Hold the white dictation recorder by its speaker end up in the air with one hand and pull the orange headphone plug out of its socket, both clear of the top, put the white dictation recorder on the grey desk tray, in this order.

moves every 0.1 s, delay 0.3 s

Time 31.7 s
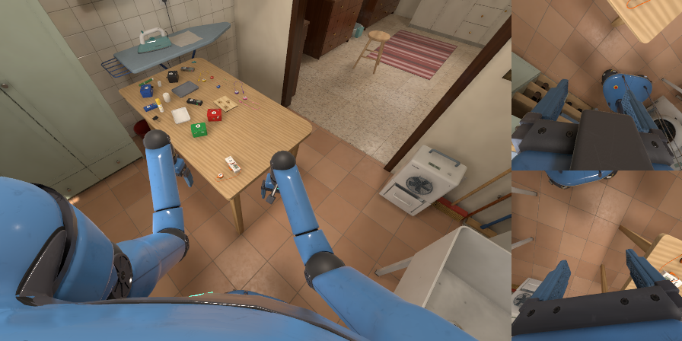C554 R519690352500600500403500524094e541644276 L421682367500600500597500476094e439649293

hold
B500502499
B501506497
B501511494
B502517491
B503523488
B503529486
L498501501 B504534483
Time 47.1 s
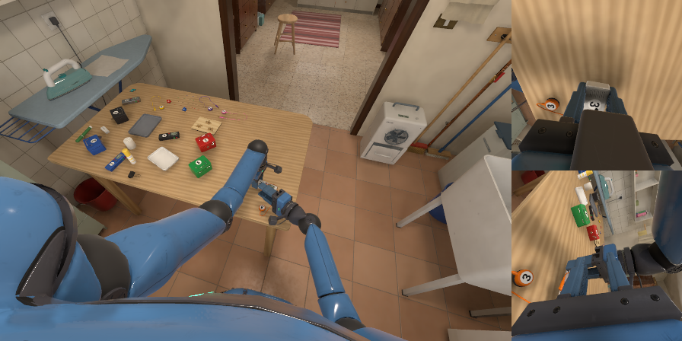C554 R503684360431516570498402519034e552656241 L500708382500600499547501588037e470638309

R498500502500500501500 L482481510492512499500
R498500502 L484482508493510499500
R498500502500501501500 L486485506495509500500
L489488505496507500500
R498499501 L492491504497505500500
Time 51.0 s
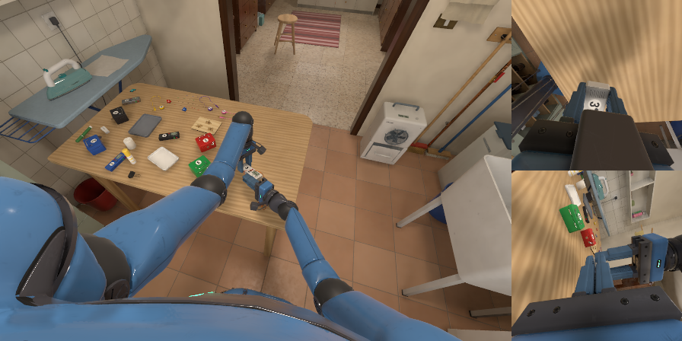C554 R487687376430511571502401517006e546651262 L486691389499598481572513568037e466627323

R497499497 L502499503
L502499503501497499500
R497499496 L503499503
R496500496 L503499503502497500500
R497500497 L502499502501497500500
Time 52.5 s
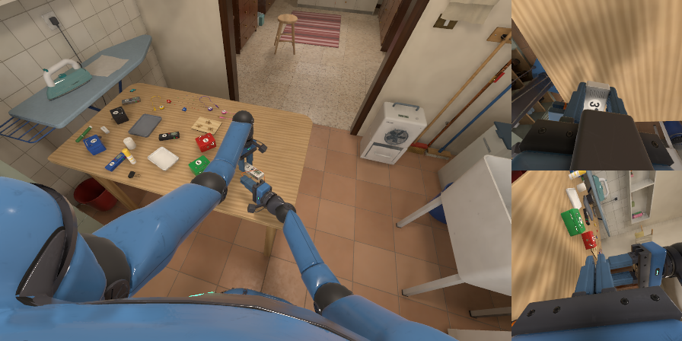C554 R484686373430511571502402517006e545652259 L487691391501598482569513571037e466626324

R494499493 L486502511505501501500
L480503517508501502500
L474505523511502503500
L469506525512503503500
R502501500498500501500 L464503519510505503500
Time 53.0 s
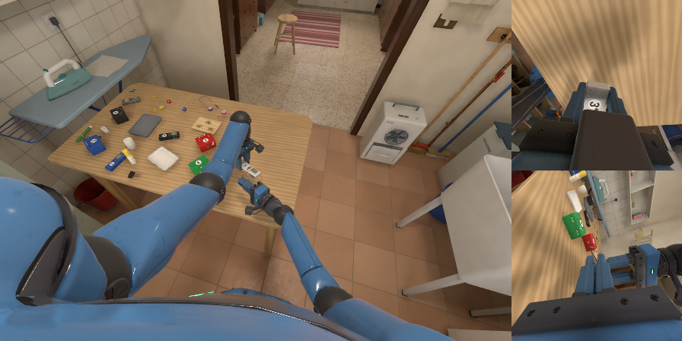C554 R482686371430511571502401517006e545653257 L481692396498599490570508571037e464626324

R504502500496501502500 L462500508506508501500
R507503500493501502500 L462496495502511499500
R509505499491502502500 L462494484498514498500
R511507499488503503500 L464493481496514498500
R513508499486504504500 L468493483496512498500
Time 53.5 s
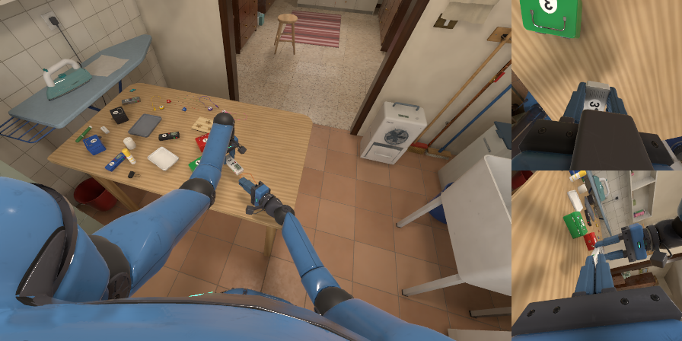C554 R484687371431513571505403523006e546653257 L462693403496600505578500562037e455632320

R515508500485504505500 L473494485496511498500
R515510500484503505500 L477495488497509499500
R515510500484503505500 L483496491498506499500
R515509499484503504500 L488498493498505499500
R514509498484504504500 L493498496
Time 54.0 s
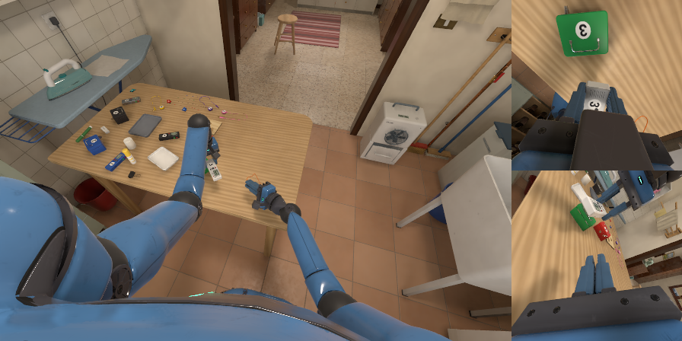C554 R491692371434527570514413547006e548653255 L445690394500600500590500543037e447637315

R514509499484504505500
R514509499485503505500
R515509499485503504500
R514509499484504504500
R514508499484504504500
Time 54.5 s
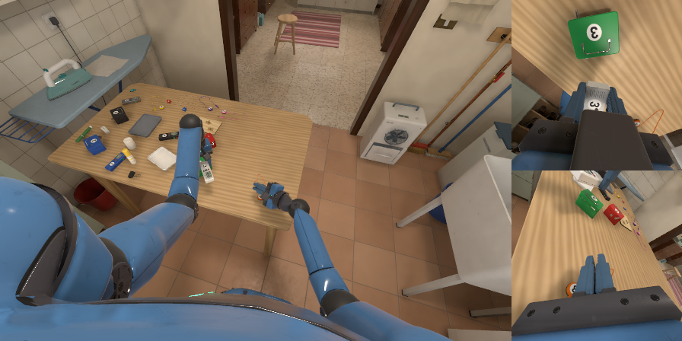C554 R499697370435541564525433569006e549653256 L442689392501600498592500539037e445637314

R514508498484503504500
R514508498485503505500
R513508498486503505500
R512509498487503504500
R509513499490502502500
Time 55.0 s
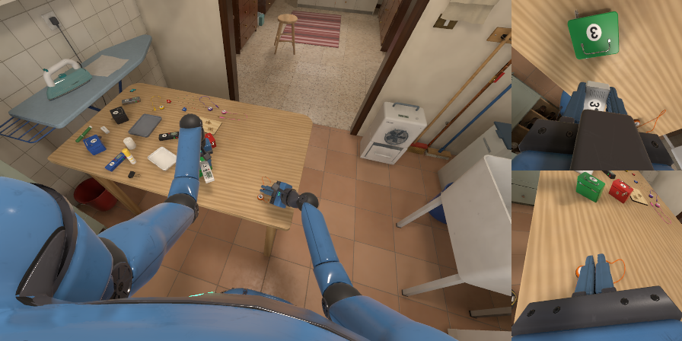C554 R507702369435553554535459584006e551652260 L442689392501600498592500539037e445637314

R505516499493501501500
R503517500
R502516500499500500500
R501511500
R500507499
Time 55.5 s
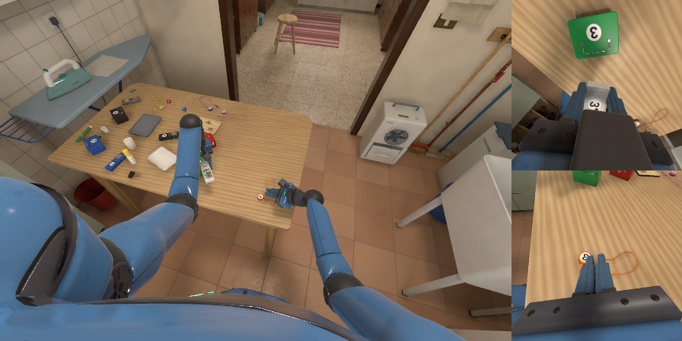C554 R511710369434559547540475588006e552650265 L442689392501600498592500539037e445637314

R500503499
hold
R500500500
hold
R500499500500500500520
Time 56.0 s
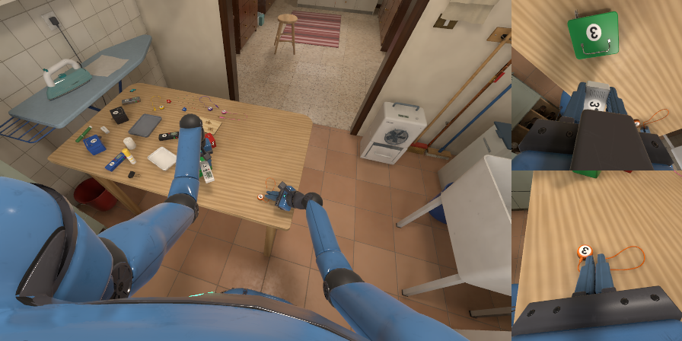C554 R512713369434559546540475588006e552649267 L442689392501600498592500539037e445637314

hold
hold
hold
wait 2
R500499499
R502492498
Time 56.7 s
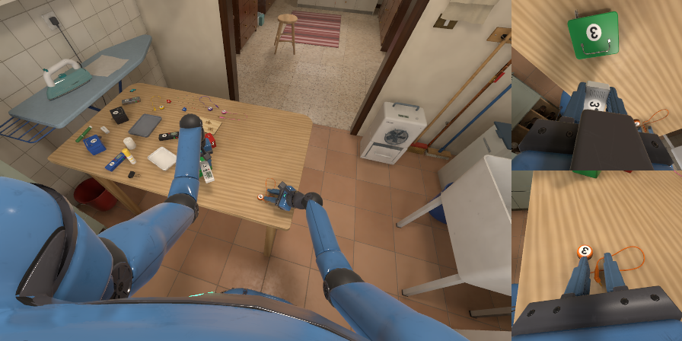C554 R512713369434559546540475588026e552649267 L442689392501600498592500539037e445637314

R504484497
R504475497
R503469497
R500471499
R496474502
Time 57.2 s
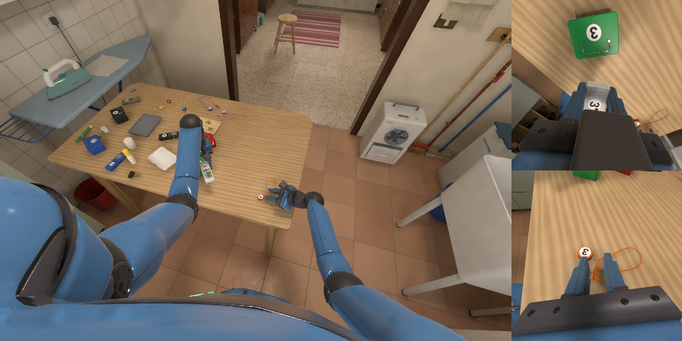C554 R513708368434559546540475588026e553651263 L442689392501600498592500539037e445637314

R494480503 L500500500
R494486502
R497492501
R499497500
hold
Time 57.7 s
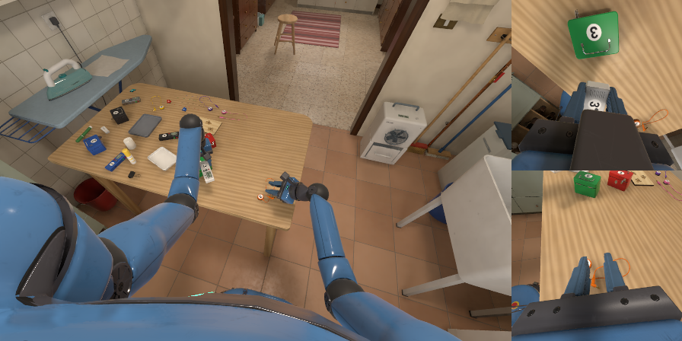C554 R512695368434559546540475588026e552652261 L442689392501600498592500539037e445637314

R500500500
hold
hold
hold
hold
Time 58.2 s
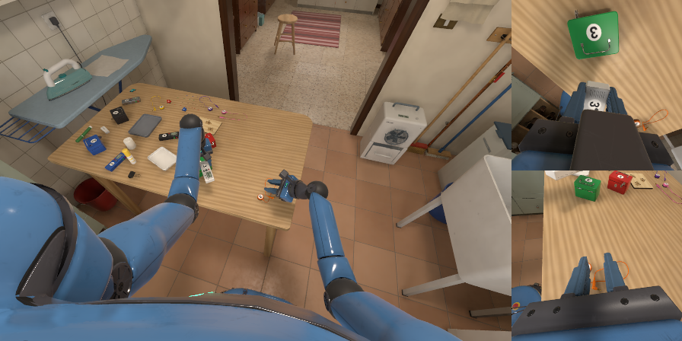C554 R511693369434559546540475588026e552651262 L442689392501600498592500539037e445637314

hold
hold
hold
hold
B500501500
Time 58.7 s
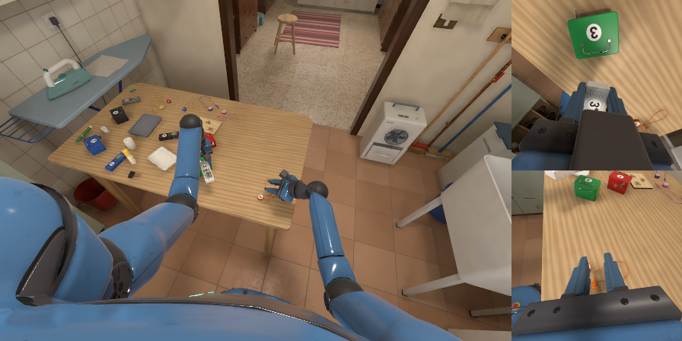C554 R511693369434559546540475588026e552651262 L442689392501600498592500539037e445637314

B500504499
B500509497
B501513496
B501518495
B501522493
L499500500 B501526491
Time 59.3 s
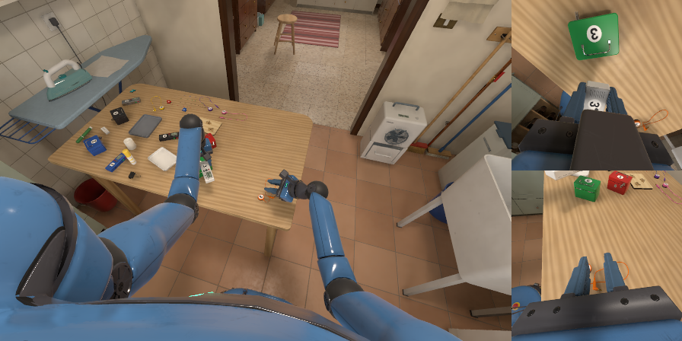C554 R511693369433558546540475588026e550651262 L441689393501600498592500539037e444637315

B501529491
B501533490
B501536488
B501540487
B502544487
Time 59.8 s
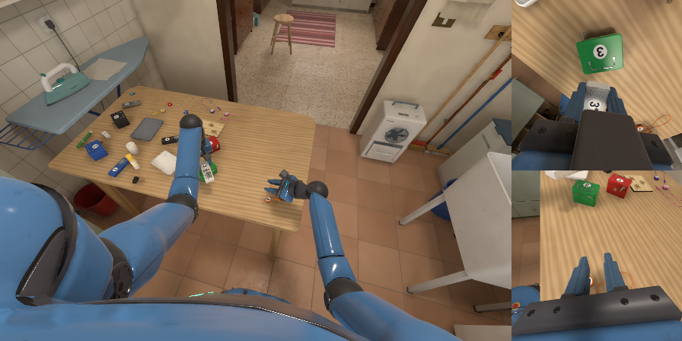C554 R511693369434559546540475588026e550651262 L442689392501600498592500539037e444637315

B502547486
B502550484
B502552483
B503554483
B502556483
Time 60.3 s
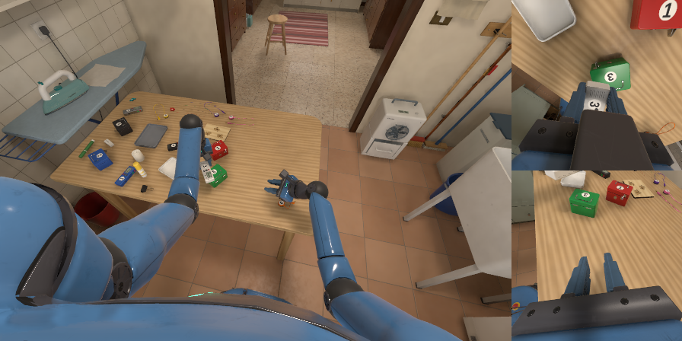C554 R511693369434559546540475588026e552651262 L442689392501600498592500539037e445637314

B502558482
B503560481
B503561481
B503562480
B503563480
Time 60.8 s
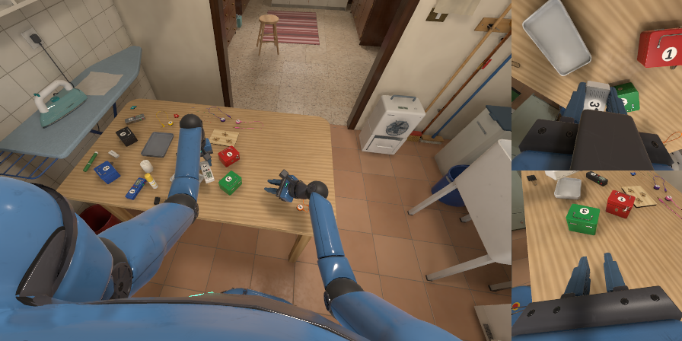C554 R511693369434559546540475588026e549651262 L442689392501600498592500539037e443637316

B503563480
B503563480
B503563480
B502562481
B502561481
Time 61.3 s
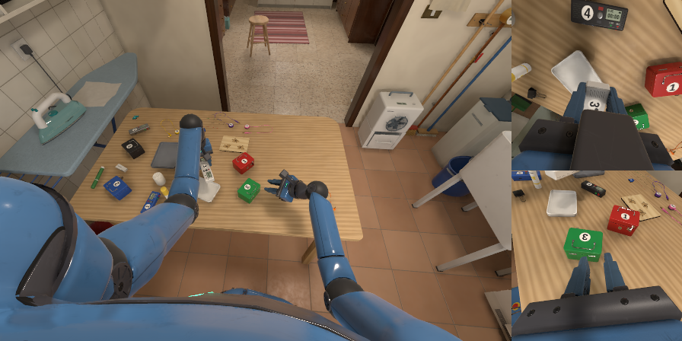C554 R511693369434559546540475588026e549651262 L442689392501600498592500539037e443637315

B503561481
B503559481
B503557482
B502556483
B502554483
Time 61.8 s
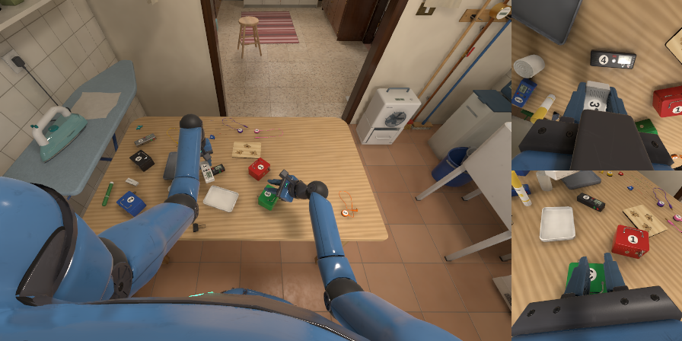C554 R511693369434559546540475588026e549651262 L442689392501600498592500539037e443637315

B502551484
B502548485
B502545486
B502542487
B502538488
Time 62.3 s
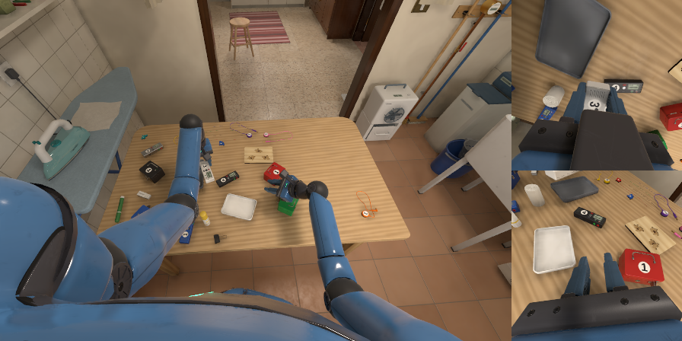C554 R511693369434559546540475588026e552651262 L442689392501600498592500539037e446637314

B501535488
B501531490
B501528492
B501524493
B500520493
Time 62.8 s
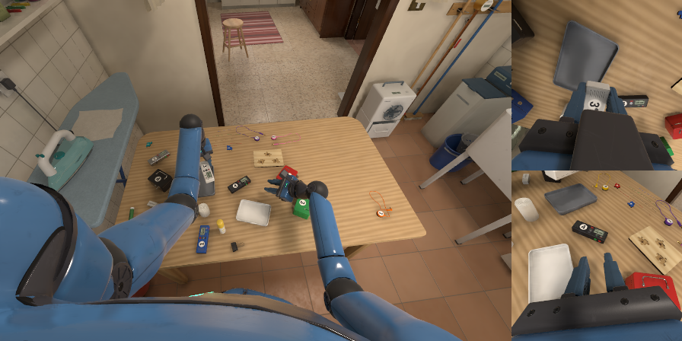C554 R511694368434559546540475588026e551651262 L442689392501600498592500539037e445637314

B500515495
B500511497
B501507498
hold
hold
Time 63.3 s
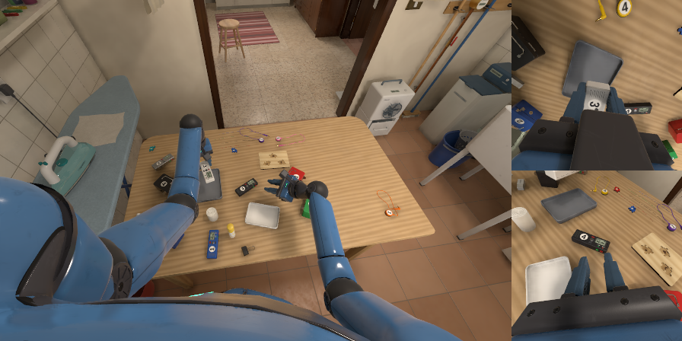C554 R511693369434559546540475588026e552651262 L442689392501600498592500539037e446637314

hold
hold
hold
hold
L498507499500499500500
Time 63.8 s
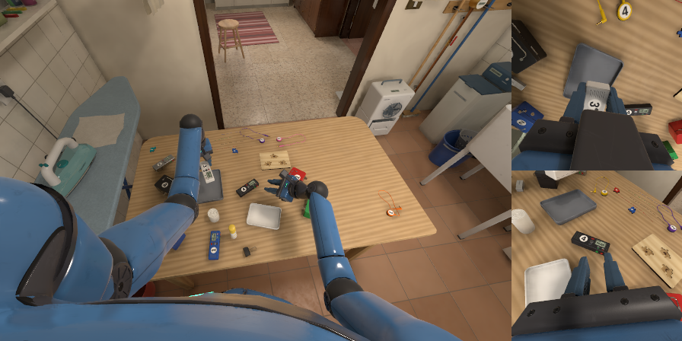C554 R511693369434559546540475588026e552651262 L442689392501600498592500539037e445637314

L497516499
L497523498500498500500
L496527498500497500500
L495530497
L495530497500498500500
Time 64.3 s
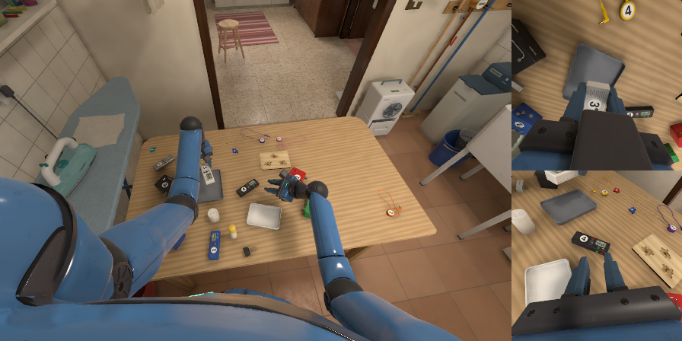C554 R511693369434559546540475588026e552651262 L441694392501600498592500540037e445638313

L496527498500498500500
L497522499
L499517499501499500500
L500513499
L500508499
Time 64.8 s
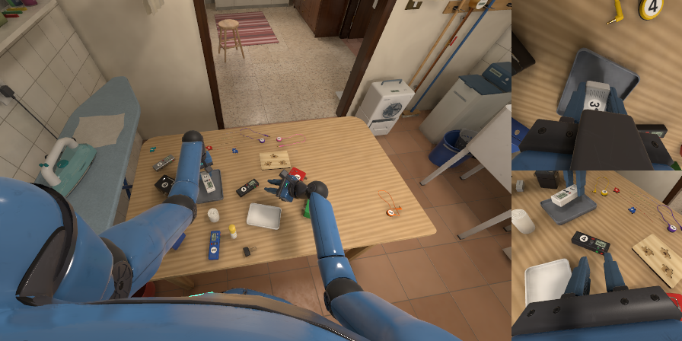C554 R511693369434559546540475588026e552651262 L439709391501600497590500544037e444637314

L500504500
hold
hold
L501501500499500500519
hold
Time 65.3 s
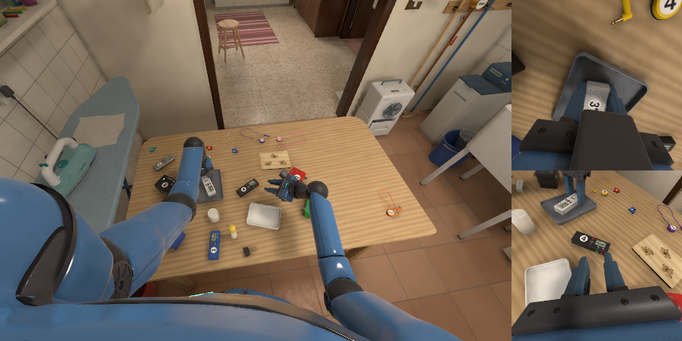C554 R511693369434559546540475588026e552651262 L438716391501600498590500545037e444637315

L500501499500500499500
L500501499
hold
hold
L500498500
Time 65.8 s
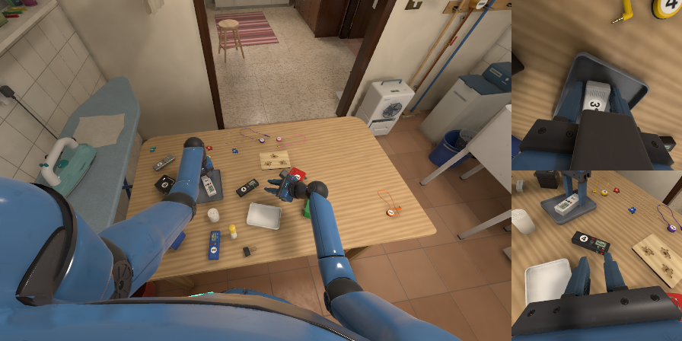C554 R511693369434559546540475588026e552651262 L438716391501600498590500545056e444637315

L500493500
L500486500
L500477499
L500469499
L500466500
